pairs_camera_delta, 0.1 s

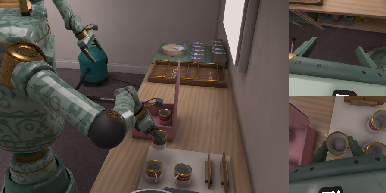R 54 149 1062, 56 68 47, 19 45 -87, 56. L -257 -226 1533, 49 69 52, -21 68 -70, 110. Base. Camera 726, 0 -89 -46

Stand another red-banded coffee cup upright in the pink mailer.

R: position x=-6 y=-46 z=+9 rotation rx=+0.0 ry=+4.7 rz=+2.5 grip=-8 | L: position x=+0 y=+0 z=+0 | base forward=+0 left=+0 turn_left=+0.0
